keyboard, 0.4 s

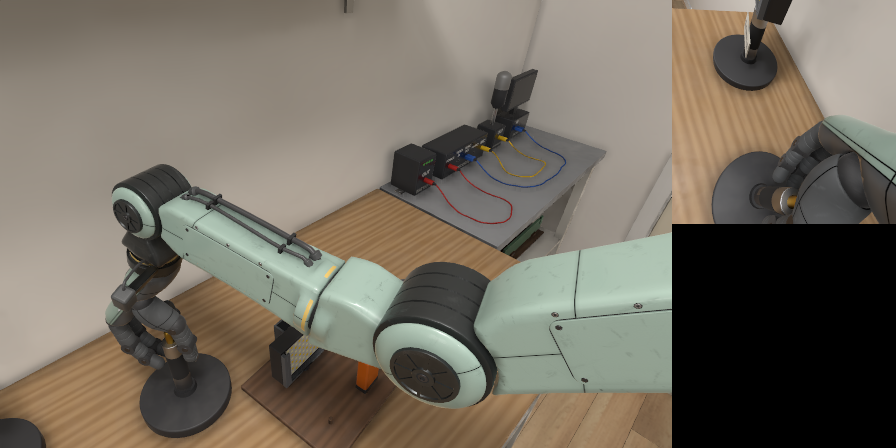R -226 530 395, 38 92 -9, -89 39 23, 37, tips 19 28 149, 30 84 150, 8 84 150, -13 48 79. Base. Camera 641, 2 59 81, 100 -3 0

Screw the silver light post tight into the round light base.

> s2 q34
